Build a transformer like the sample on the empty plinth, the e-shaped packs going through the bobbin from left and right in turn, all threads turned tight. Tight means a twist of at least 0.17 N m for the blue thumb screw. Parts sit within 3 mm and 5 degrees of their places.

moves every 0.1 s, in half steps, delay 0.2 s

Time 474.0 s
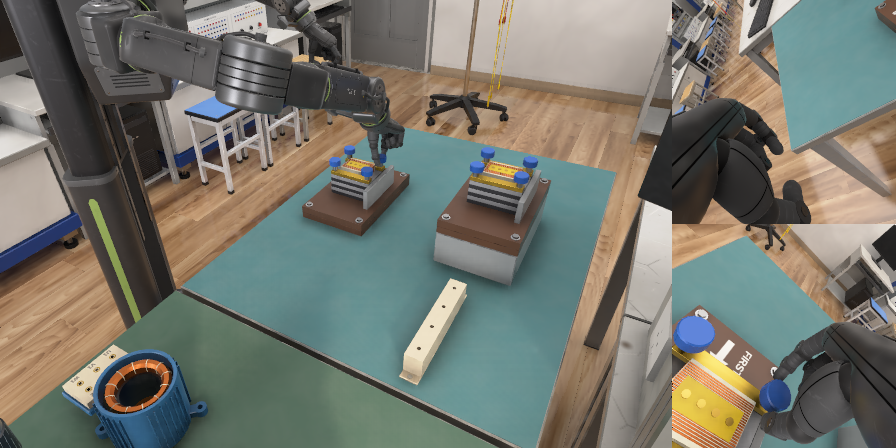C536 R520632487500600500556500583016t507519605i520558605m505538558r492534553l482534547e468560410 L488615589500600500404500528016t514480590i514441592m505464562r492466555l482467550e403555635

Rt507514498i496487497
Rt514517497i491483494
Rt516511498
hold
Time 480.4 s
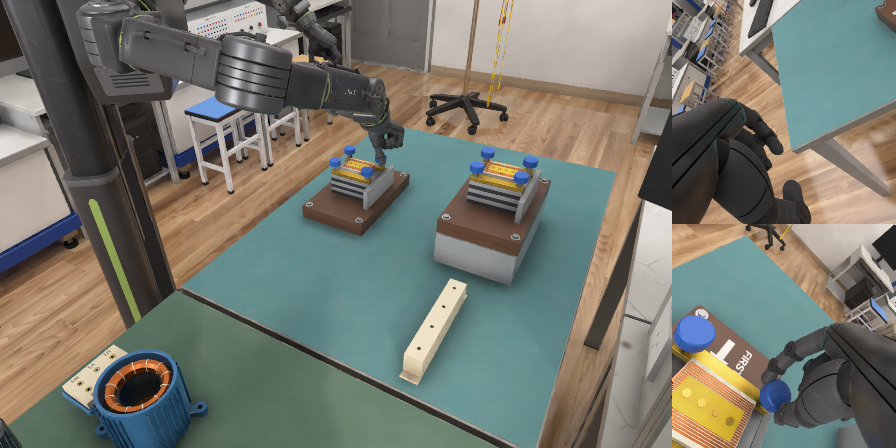C536 R520633486500600500556500583001t501529604i527548605m505538559r492534553l482534547e468560410 L488615589500600500404500528016t514480590i514441592m505464562r492466555l482467550e403555635

Rt515514495
Rt514516494i492485492
Rt514517493
Rt513519493
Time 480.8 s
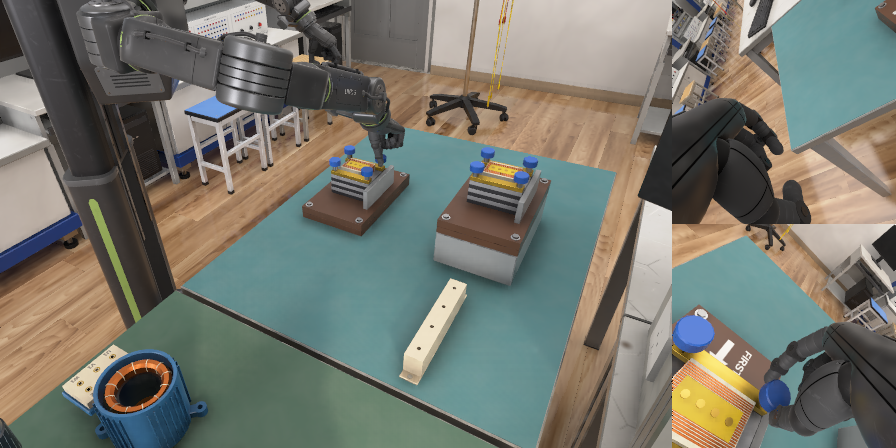C536 R520633487500600500556500583006t505525605i523551605m505538559r492534553l482534547e468560410 L488615589500600500404500528016t514480590i514441592m505464562r492466555l482467550e403555635

Ri499482493
hold
Rt500498499i498502500
Rt500495500i499505500
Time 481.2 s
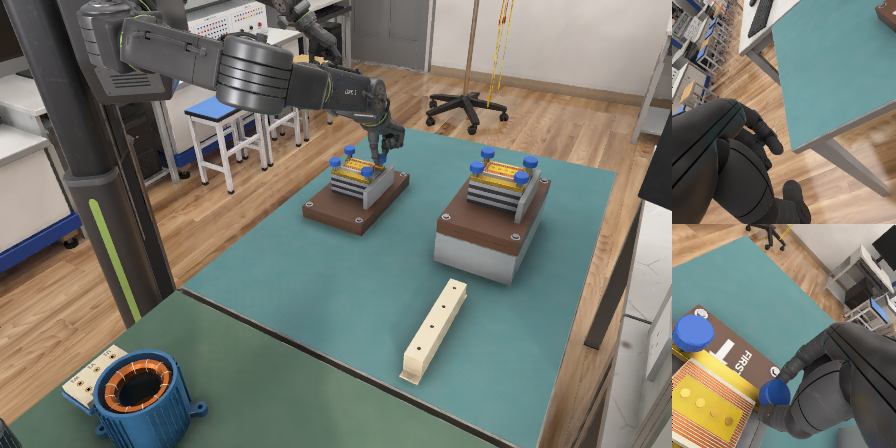C536 R520633487500600500556500583010t514523605i514555605m505538559r492534553l482534547e468560410 L488615589500600500404500528016t514480590i514441592m505464562r492466555l482467550e403555635

Rt498495500i501504500
Rt493498500i507502500
Rt487502500i512498500
Rt485507500i513494500
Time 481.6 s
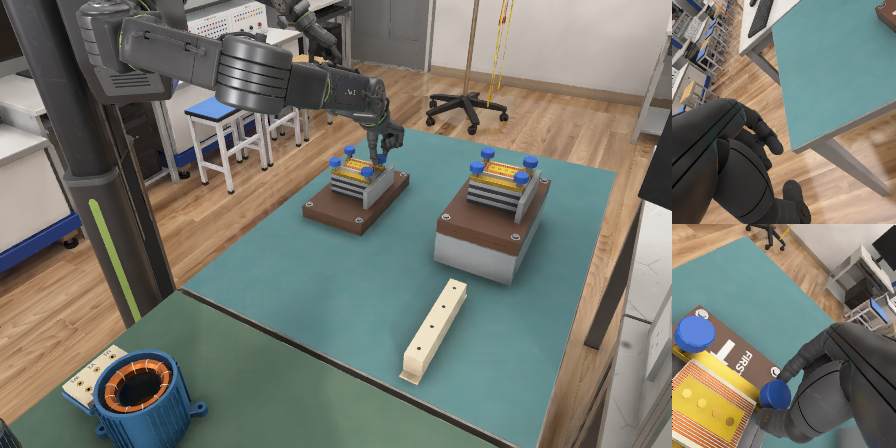C536 R520632487500600500556500583017t514519605i514559605m505538559r492534553l482534547e468560410 L487614589500600500404500528016t514480590i514441592m505464562r492466555l482467550e403555635

Rt490508500i508492500
Rt500511499i500490498
Rt510515498i493485496
Rt514517497i491483494
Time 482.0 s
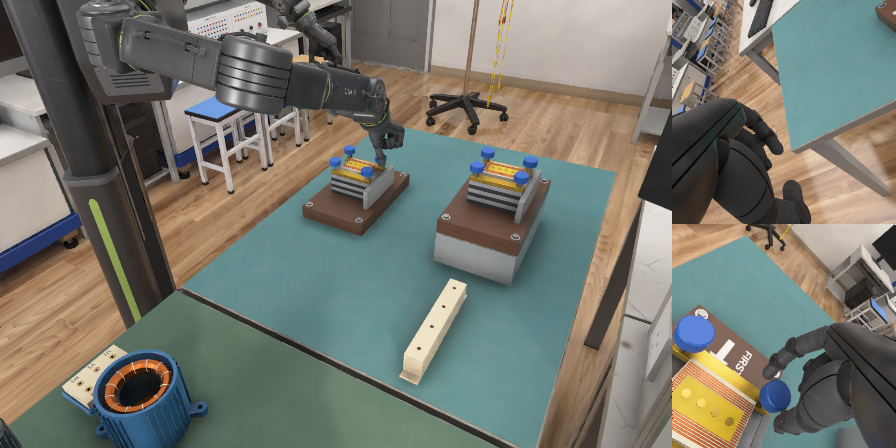C536 R520633487500600500556500583007t498525605i527552605m505538559r492534553l482534547e468560410 L488615589500600500404500528016t514480590i514441592m505464562r492466555l482467550e403555635

Rt516511498i493487495
Ri492487494
R497500500t515512497i492486494
Rt514514496i492485493
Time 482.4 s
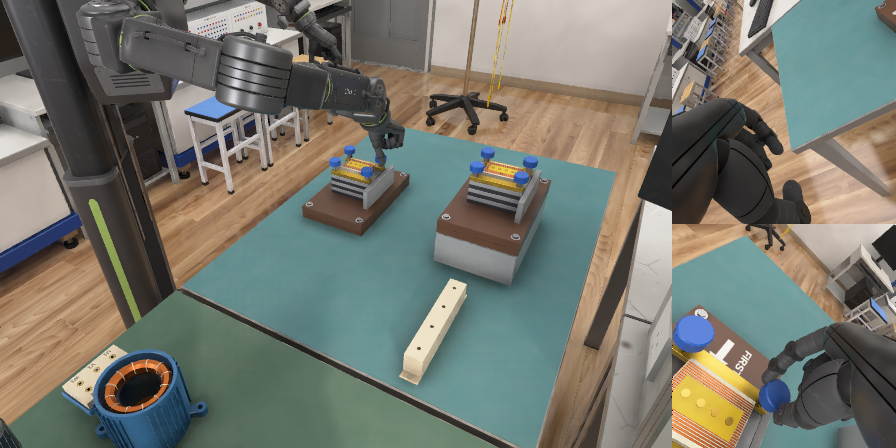C536 R520632487500600500556500583003t502528605i526549605m505538559r492534553l482534547e468560410 L488615589500600500404500528016t514480590i514441592m505464562r492466555l482467550e403555635

Rt514516494
Rt514517493
Ri496483492
Rt512520492
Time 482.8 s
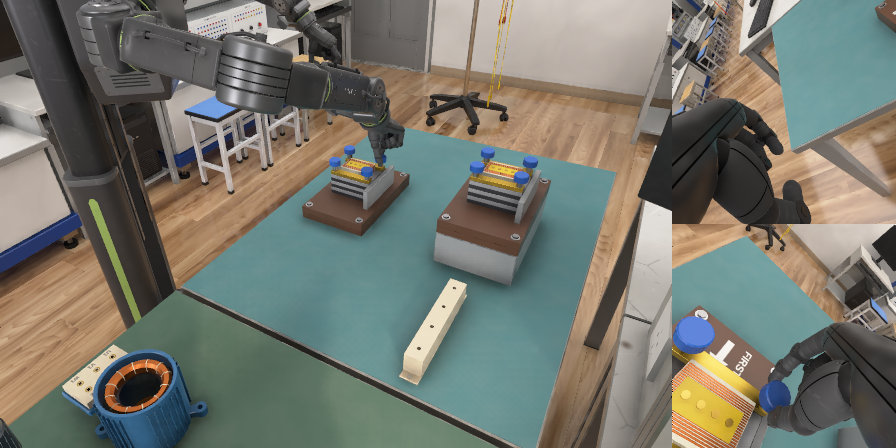C536 R520632487500600500556500583008t506524605i519553606m505538559r492534553l482534547e469560410 L488615589500600500404500528016t514480590i514441592m505464562r492466555l482467550e403555635

hold
Rt503500500i498501500
Rt501496500i499504500
Rt500496500i500504500
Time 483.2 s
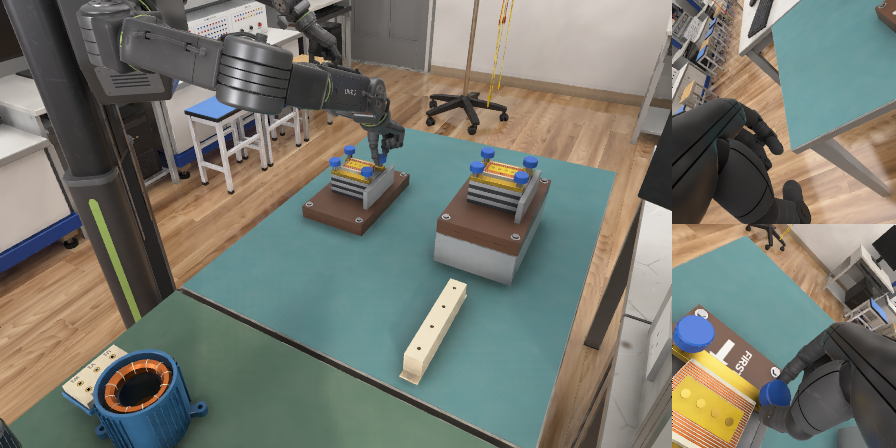C536 R520633487500600500556500583011t514523604i513555605m505538559r492534553l482534547e469560410 L488615589500600500404500528016t514480590i514441592m505464562r492466555l482467550e403555635

Rt496497500i504503500
Rt489501500i510499500
Rt486505500i514495500
Rt487507500i511493500
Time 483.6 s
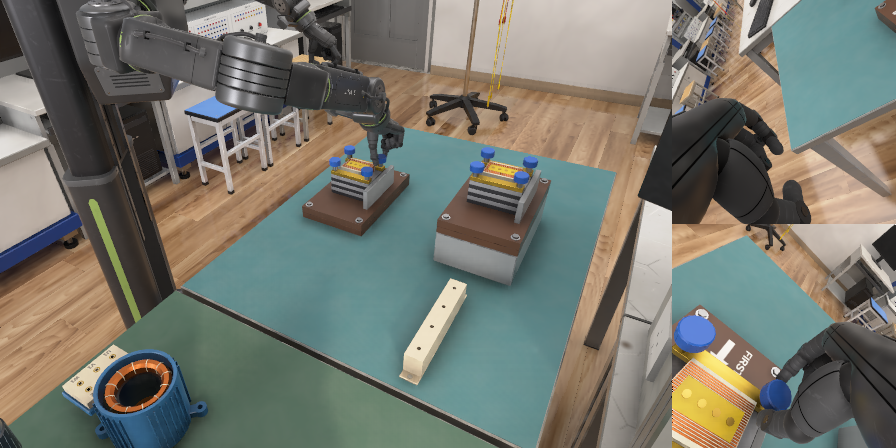C536 R520633487500600500556500583017t512519605i515559605m505538559r492534553l482534547e469560410 L488615589500600500404500528016t514480590i514441592m505464562r492466555l482467550e403555635

Rt496509499i504492499
Rt507514499i496487497
Rt514517497i491483494
Rt516511498
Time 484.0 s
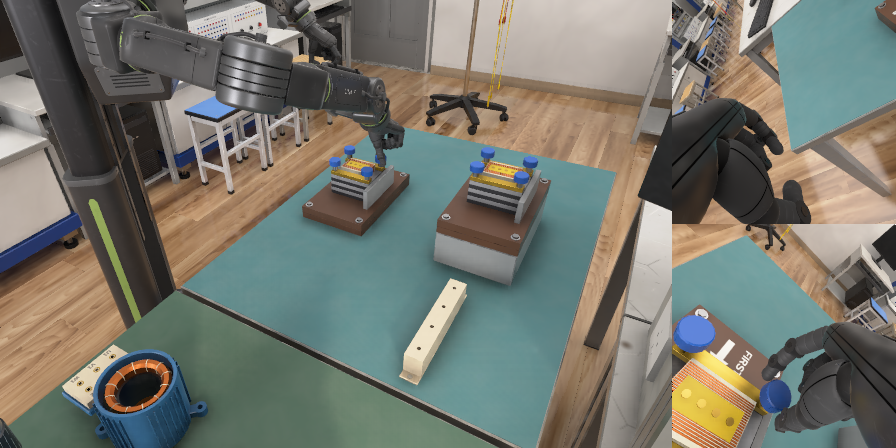C536 R520633487500600500556500583005t499527605i527551605m505538559r492534553l482534547e469560410 L488615589500600500404500528016t514480590i514441592m505464562r492466555l482467550e403555635

hold
Rt515511497
Rt514513496i492486493
Rt515515495
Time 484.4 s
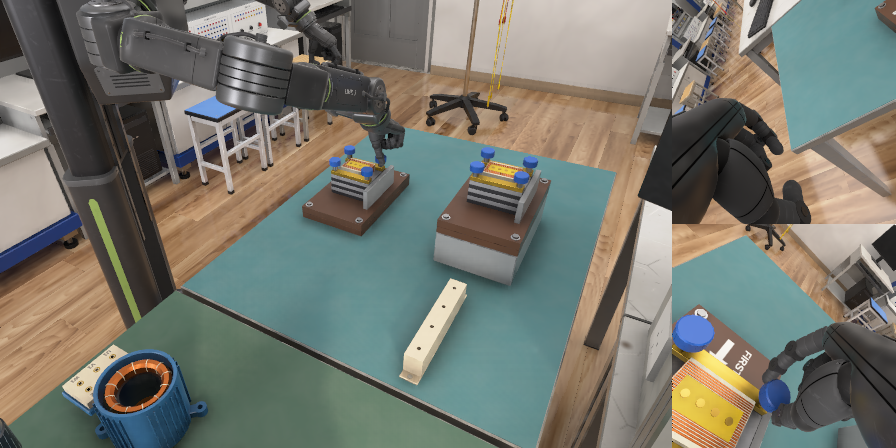C536 R520633487500600500556500583004t503527605i525549605m505538559r492534553l482534547e469560410 L488615589500600500404500528016t514480590i514441592m505464562r492466555l482467550e403555635

Rt514516494
Rt513518493i494484493
Rt513519493
hold
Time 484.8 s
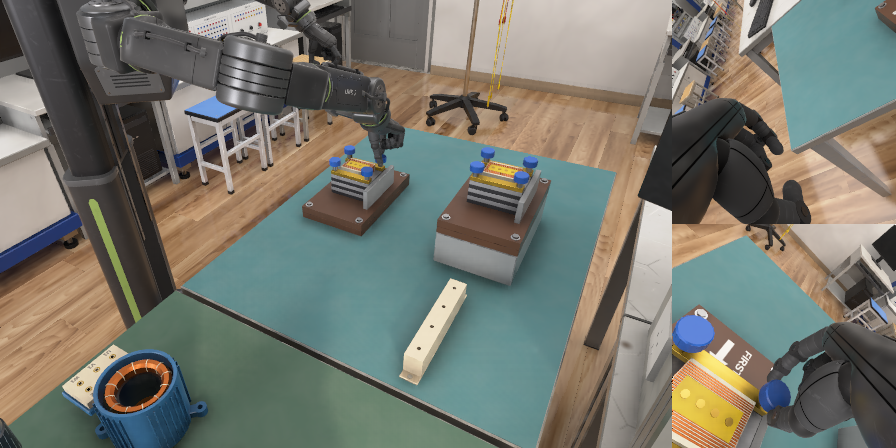C536 R520633487500600500556500583008t506525604i521552605m505538559r492534553l482534547e469560410 L488615589500600500404500528016t514480590i514441592m505464562r492466555l482467550e403555635

Rt504500500i496501500
Rt502497499i498503500
Rt502496499i499505499
Rt499497499i502503499
